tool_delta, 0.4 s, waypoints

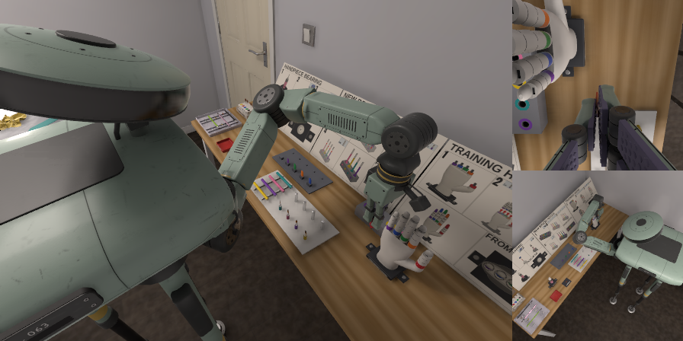R 257 521 382, 0 100 1, -87 0 -49, 2. Base. Camera 723, -5 67 74, 100 7 0

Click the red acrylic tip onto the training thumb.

R596480500501501500499
